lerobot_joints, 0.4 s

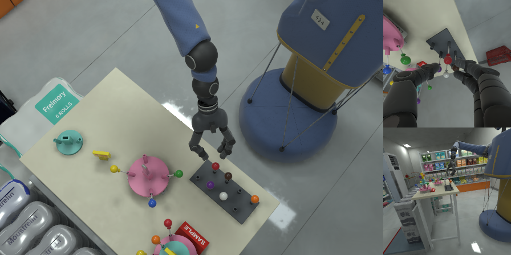R joints 125 40 -124 127 -38 -2 30, 696 -44 1002, 31 44 -84, -82 57 -1, 33, tips 0 -29 177, 15 27 178, -15 27 178. Torso joints 619. Base. Camera 1018 132 2260, -26 -21 -94, -66 75 1
{"j1.pos": 124.6, "j2.pos": 40.2, "j3.pos": -123.9, "j4.pos": 127.2, "j5.pos": -38.1, "j6.pos": -1.8, "j7.pos": 29.9, "grip.pos": 22, "thumb_x.pos": 0.0, "thumb_y.pos": -28.9, "thumb_z.pos": 176.8, "index_x.pos": 15.2, "index_y.pos": 26.8, "index_z.pos": 178.2, "middle_x.pos": -15.2, "middle_y.pos": 26.7, "middle_z.pos": 177.8, "t1.pos": 618.9, "forward.pos": 0.0, "left.pos": 0.0, "turn_left.pos": 0.0}

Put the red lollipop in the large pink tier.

{"j1.pos": 123.6, "j2.pos": 39.7, "j3.pos": -123.8, "j4.pos": 126.8, "j5.pos": -37.7, "j6.pos": -2.5, "j7.pos": 29.7, "grip.pos": 22, "thumb_x.pos": 0.0, "thumb_y.pos": -29.0, "thumb_z.pos": 176.8, "index_x.pos": 15.2, "index_y.pos": 26.7, "index_z.pos": 178.3, "middle_x.pos": -15.2, "middle_y.pos": 26.5, "middle_z.pos": 177.8, "t1.pos": 618.9, "forward.pos": 0.1, "left.pos": 0.0, "turn_left.pos": 0.0}
